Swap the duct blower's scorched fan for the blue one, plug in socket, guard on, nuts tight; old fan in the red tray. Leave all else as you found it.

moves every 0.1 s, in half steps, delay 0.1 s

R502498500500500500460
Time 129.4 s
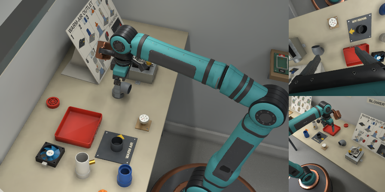C545 R498782542500600500475500403110

R507498511500514500460
R514498527500534500460
R525498550500564502463
R535498571500592502500
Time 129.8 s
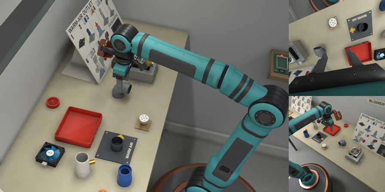C545 R500782548500600500452500412042

R541498581500610500500
R542498585500620498500
R539498581500622498500
R539498579502624498500
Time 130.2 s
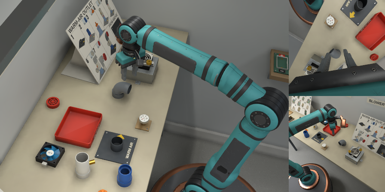C545 R507782562499600499407499464042

R537498577502622498500
R537498575502622498500
R535500575500622500500
R535498573500622500500
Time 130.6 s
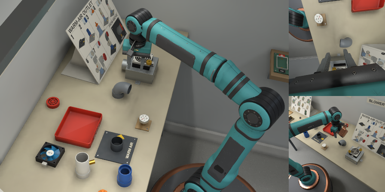C545 R513782575499600500407499537042

R535500573500622500500
R535500573500622498500
R537504573500622498500
R537506575500622498500
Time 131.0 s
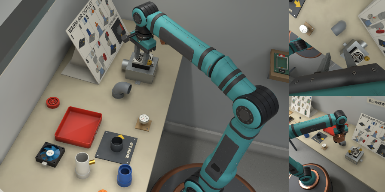C545 R519783588499600500456500590042

R537512575500622498500
R537518577500622500500
R535530573500622500500
R533544568500620500500
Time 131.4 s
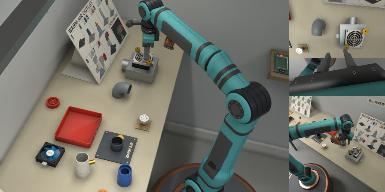C545 R525787602499600500528501596042

R527554552500604498500
R518552533500582498500
R509536513500552500500
R504518502
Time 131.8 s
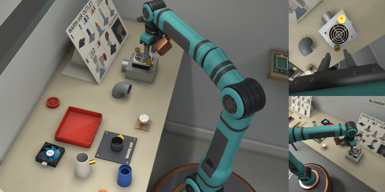C545 R527795608500600499567500574042

hold
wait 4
R502496496
hold
hold
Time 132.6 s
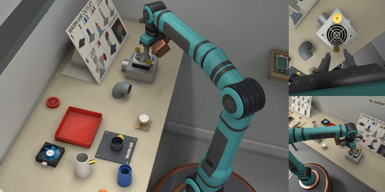C545 R527795608500600500569501572042

hold
R500510496
R500524496
R500538496
R500542496
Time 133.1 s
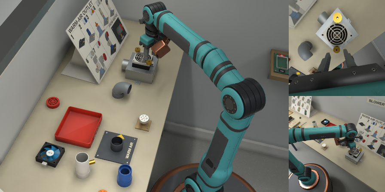C545 R527798607500600500569501572042

R500538496
R500530496
R500518498
hold
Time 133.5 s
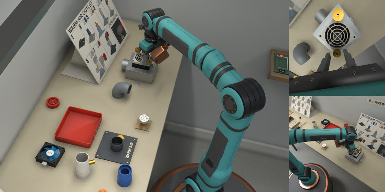C545 R527805607500600500569501572042

R502502498
hold
R502498496502500500460
R500498498502500500460
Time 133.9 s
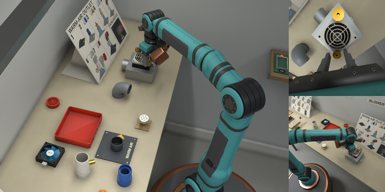C545 R527806607500600500569500572030

R500498498500500500471
hold
hold
hold
R500498498500456500500
